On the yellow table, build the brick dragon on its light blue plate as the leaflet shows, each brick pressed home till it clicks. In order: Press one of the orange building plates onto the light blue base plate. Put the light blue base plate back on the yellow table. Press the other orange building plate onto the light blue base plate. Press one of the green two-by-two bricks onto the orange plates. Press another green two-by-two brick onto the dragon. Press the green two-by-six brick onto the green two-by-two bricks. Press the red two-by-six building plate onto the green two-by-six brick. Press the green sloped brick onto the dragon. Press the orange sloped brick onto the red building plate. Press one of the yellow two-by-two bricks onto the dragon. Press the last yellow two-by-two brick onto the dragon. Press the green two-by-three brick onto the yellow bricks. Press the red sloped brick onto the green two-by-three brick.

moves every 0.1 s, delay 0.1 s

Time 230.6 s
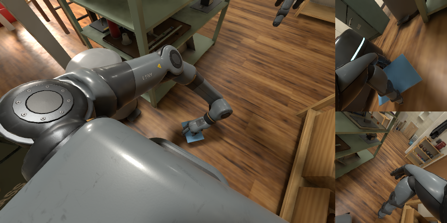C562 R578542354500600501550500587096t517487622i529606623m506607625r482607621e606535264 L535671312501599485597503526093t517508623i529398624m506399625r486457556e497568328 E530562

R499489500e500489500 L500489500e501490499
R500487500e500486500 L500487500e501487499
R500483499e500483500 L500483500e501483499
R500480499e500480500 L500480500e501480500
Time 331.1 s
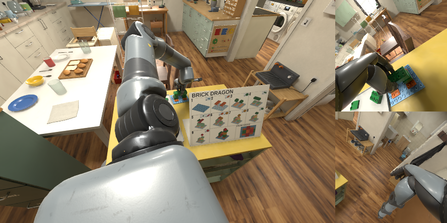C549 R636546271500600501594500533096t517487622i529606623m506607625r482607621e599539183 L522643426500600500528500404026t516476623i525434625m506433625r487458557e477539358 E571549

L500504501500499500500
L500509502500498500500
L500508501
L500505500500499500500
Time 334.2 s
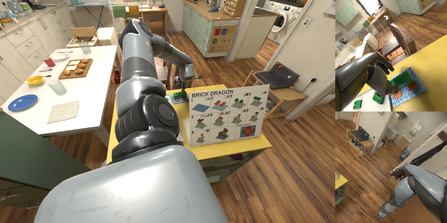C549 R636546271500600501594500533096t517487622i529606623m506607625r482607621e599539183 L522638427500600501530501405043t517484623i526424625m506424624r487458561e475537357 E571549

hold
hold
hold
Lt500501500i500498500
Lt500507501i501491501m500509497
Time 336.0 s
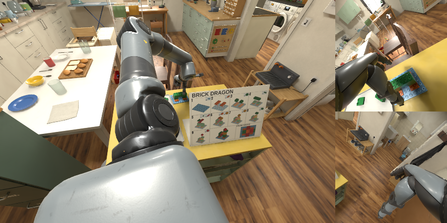C549 R636546271500600501594500533096t517487622i529606623m506607625r482607621e599539183 L521636426500600501537501407066t517508623i529396624m506456575r487459566e474535357 E571549

L489497487500469500500t500487493i499510500
L489500486500466501500t500488486i499507499
L489502486500465501500t500489487i499508493
L489503486500465500500t500496493i499511487
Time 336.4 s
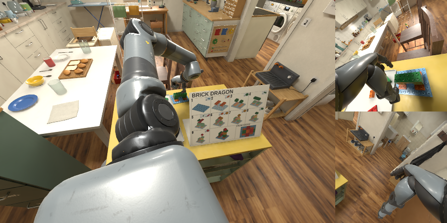C549 R636546271500600501594500533096t517487622i529606623m506607625r482607621e599539184 L516635420500600501574501433039t517489614i528410625m506456575r487459566e476537357 E571549

L488503486500465500500t500497497i499511485
L488503485499465500500t500501500i499506493
L488504485499465500500t501494498i500502503m500500499r500500499
L488504486500465501500t500499499i500500499m500499500r500501500
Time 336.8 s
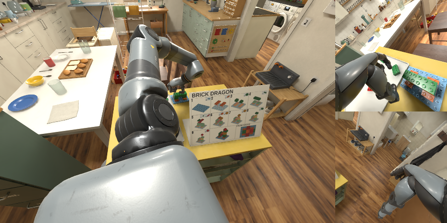C549 R636546271500600501594500533096t517487622i529606623m506607625r482607621e599539183 L511636414500600501598500479029t517485609i527422612m506456575r487459566e480541359 E571549

L488504486500465501500t500498499i500502497
L488504486500465500500t500494499i499508494m500500498r500500498e504507501
L488504486500466499500t499500500i500500498m500501500r500500501e502504501
L488504486500466499500t500501500i500500499r500500501
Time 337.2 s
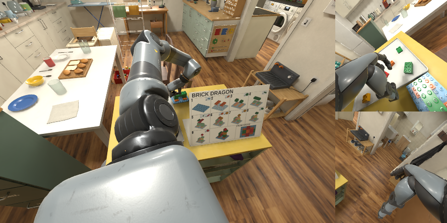C549 R636546271500600501594500533096t517487622i529606623m506607625r482607621e599538183 L506638408499600501595501531022t517480607i526427609m506456574r487460565e482544359 E571549

L487504486499466500500m500500501
L488505486499466500500
L488505486500465500500
L488505486500466500500
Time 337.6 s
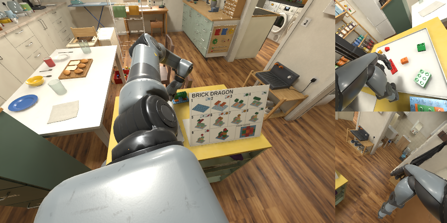C549 R636546271500600501594500533096t517487622i529606623m506607625r482607621e599539183 L502640402499600500572501569025t517482607i527425609m506456575r487460567e481547359 E571549

L488504486500466499500
L488505485500466499500
L488505485500465499500
L488505486500465499500
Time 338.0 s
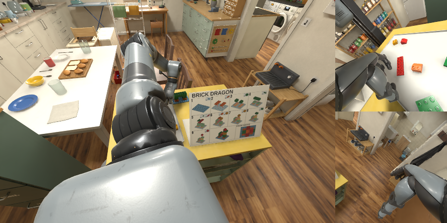C549 R636546271500600501594500533096t517487622i529606623m506607625r482607621e599539183 L497642396499600500522500598025t517482607i527425609m506456575r487460567e475546358 E571549

L488505486500466500500
L488506486500466500500
L488506485501465499500
L488507485501466499500
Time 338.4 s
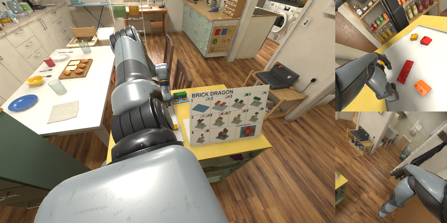C549 R636546271500600501594500533096t517487622i529606623m506607625r482607621e599539183 L492645390499600499470500595025t517482607i527425609m506456575r487460567e468540356 E571549

L489507486501466500500
L489509487501466500500
L490510488501469499500
L493511490501477499500
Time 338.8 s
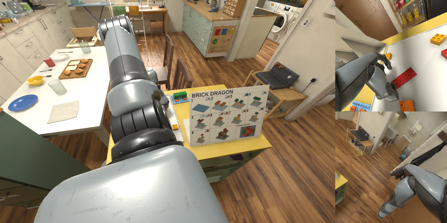C549 R636546271500600501594500533096t517487622i529606623m506607625r482607621e599539183 L488648385499600500427500568025t517482607i527425609m506456575r487460567e464532353 E571549

L495511494500486500500
L498508497500494500500
hold
hold
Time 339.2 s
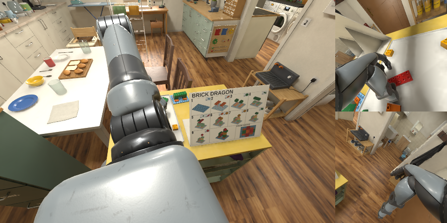C549 R636546271500600501594500533096t517487622i529606623m506607625r482607621e599539183 L486652382500600500416500554025t517482607i527425609m506456575r487460567e463531352 E571549

hold
L499502500
L499506501
L499511501
L500513500
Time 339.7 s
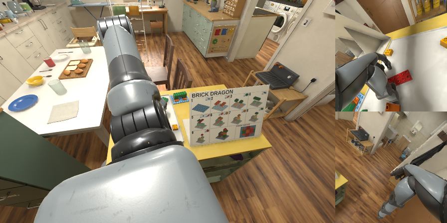C549 R636546271500600501594500533096t517487622i529606623m506607625r482607621e599539183 L486653383500600500416500554025t517482607i527425609m506456575r487460567e463532353 E571549

L500510500
L500507499
hold
L500501500
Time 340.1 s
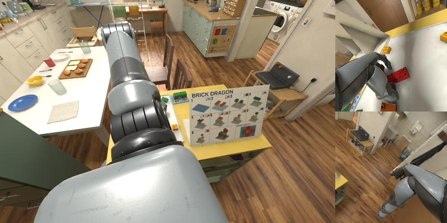C549 R636546271500600501594500533096t517487622i529606623m506607625r482607621e599539183 L486658383500600500416500554025t517482607i527425609m506456575r487460567e463536354 E571549

hold
L500500500
hold
L500501500
L500502500
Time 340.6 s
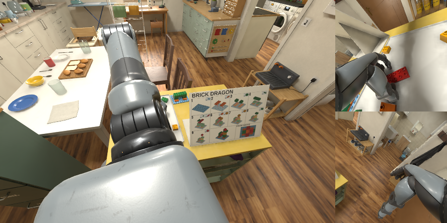C549 R636546271500600501594500533096t517487622i529606623m506607625r482607621e599539183 L486658383500600500416500554025t517482607i527425609m506456575r487460567e463536354 E571549

L500502500
L500502500
L500502499
L500502499
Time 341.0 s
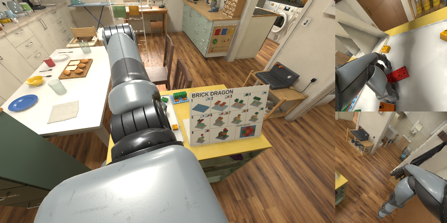C549 R636546271500600501594500533096t517487622i529606623m506607625r482607621e599539183 L486659383500600500416500554025t517482607i527425609m506456575r487460567e463537354 E571549

L500502500
L500502500
L500502500
L500502500
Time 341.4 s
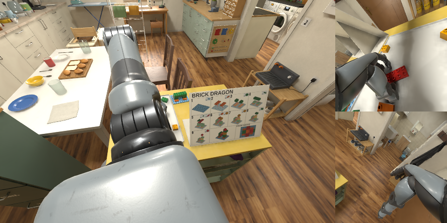C549 R636546271500600501594500533096t517487622i529606623m506607625r482607621e599539183 L486660383500600500416500554025t517482607i527425609m506456575r487460567e464538354 E571549

L500502500
L500503499
L500500500
hold
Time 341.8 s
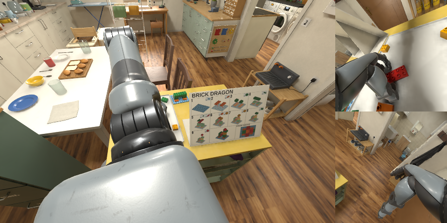C549 R636546271500600501594500533096t517487622i529606623m506607625r482607621e599539183 L486661383500600500416500554025t517482607i527426608m506456575r487460567e464539355 E571549

hold
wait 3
L500498500
L501497500i500499501
hold
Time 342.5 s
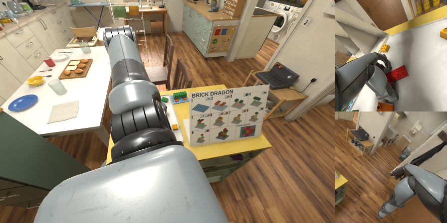C549 R636546271500600501594500533096t517487622i529606623m506607625r482607621e599539183 L486660383500600500416500554025t517482607i527425609m506456575r487460567e464538354 E571549

hold
hold
Lt500495500i499506499
Lt500489500i499512499
Lt500489500i499512499
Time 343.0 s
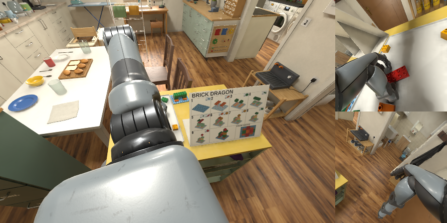C549 R636546271500600501594500533096t517487622i529606623m506607625r482607621e599539183 L486660383500600500416500554022t517480607i526427609m506456575r487460567e464538354 E571549

Lt500492500i499511500
Lt500501500i500501499
Lt501500498i500505497m500500498r500499498
Lt501495497i499508495m500500497r500500497
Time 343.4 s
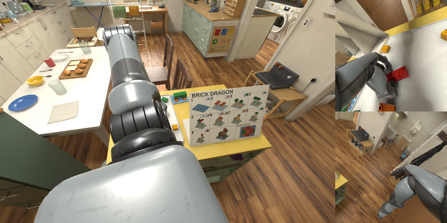C549 R636546271500600501594500533096t517487622i529606623m506607625r482607621e599539184 L486660383500600500416500554015t517476608i526434609m506456575r487460567e464538354 E571549

Lt501493497i499509496m500500497
Lt501490497i499511496m500500497r500500497
L500500499i499512495m500500497r500500497
Lt501490496m500500497r500500497
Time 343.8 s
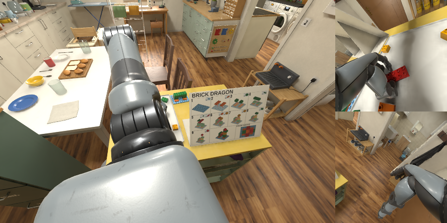C549 R636546271500600501594500533096t517487622i529606623m506607625r482607621e599539183 L486660383500600500416500554014t517476608i526434609m506456571r487460563e464538354 E571549

Lm500500497r500500497
hold
L500496500m500500497r500499497
L500489500
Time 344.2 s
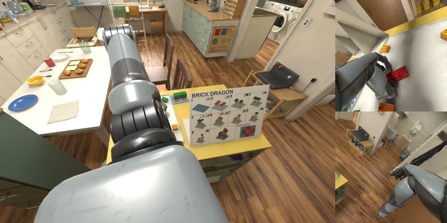C549 R636546271500600501594500533096t517487622i529606623m506607625r482607621e599539183 L486659383500600500416500554014t517476608i526434609m506456567r487460560e464538354 E571549

L503481505500498500500m500500497r500499498
L510476511500495500500
L518476521500489500500
L526480532500481500500m500499499r500499499
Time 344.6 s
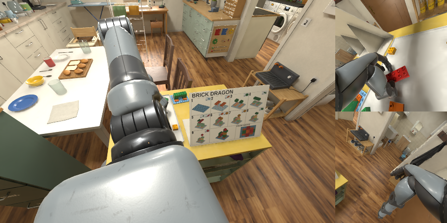C549 R636546271500600501594500533096t517487622i529606623m506607625r482607621e599539183 L489651386500600500413500550014t517476608i526434609m506456564r487459557e463532353 E571549

L531484539500477500500
L533487541500476500500
L534489541501475500500
L535490541501475500500
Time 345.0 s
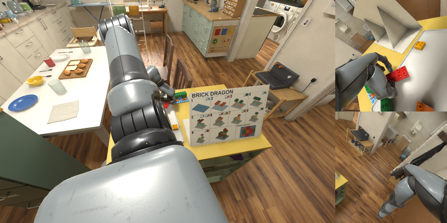C549 R636546271500600501594500533096t517487622i529606623m506607625r482607621e599539183 L502644402500600499402500518015t517476608i526434609m506455564r486458556e464532353 E571549

L533491541501476500500
L533493540501476500500
L530497535501476500500
L525501529501476500500
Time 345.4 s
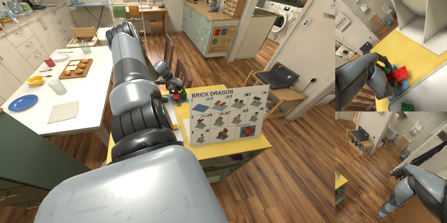C549 R636546271500600501594500533096t517487622i529606623m506607625r482607621e599539183 L516641420500600499402500482015t517476608i526434609m506455564r486458556e467537355 E571549

L517506521501480500500
L509510511501487500500
L503509504501493500500
hold
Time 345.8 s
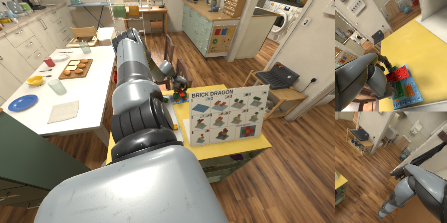C549 R636546271500600501594500533096t517487622i529606623m506607625r482607621e599539183 L522644427500600499409500458015t517476608i526434609m506455564r486458556e469542357 E571549

L500501500
hold
hold
L499502501
L498504502500501500500
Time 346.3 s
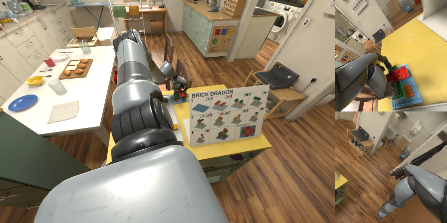C549 R636546271500600501594500533096t517487622i529606623m506607625r482607621e599539183 L522644427500600499410500457015t517476608i526434609m506455564r486458556e469543357 E571549

L499505502
L500504501
L500504500
L500504500
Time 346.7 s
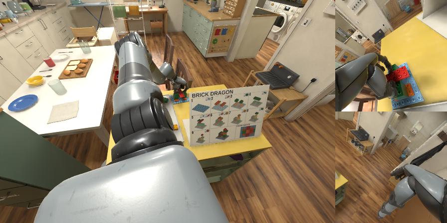C549 R636546271500600501594500533096t517487622i529606623m506607625r482607621e599539183 L522646428500600499409500457015t517476608i526434609m506455564r486458556e470545357 E571549

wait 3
Lt502488495i499514494
Lt502485493i499517491
L500502500t502484493
hold
L500505500
L500508500
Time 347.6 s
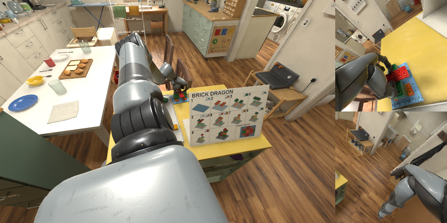C549 R636546271500600501594500533096t517487622i529606623m506607625r482607621e599539184 L522646428500600499410500457015t517476608i526434609m506455564r486458556e470545357 E571549

L499513499
L499517499
L499515500
hold
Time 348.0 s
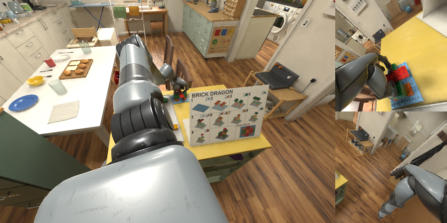C549 R636546271500600501594499533096t517487622i529606623m506607625r482607621e599539184 L522648429501600500410501457015t517476608i526434609m506455564r486458556e471547359 E571549

hold
hold
L500506500
L500499500500500500500
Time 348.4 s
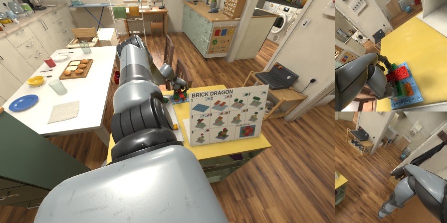C549 R636546271500600501594499533096t517487622i529606623m506607625r482607621e599539185 L522647429501600500410501457015t517475608i526434609m506455564r486458556e471547359 E571549

L500497500
L500497500501500500500
hold
hold
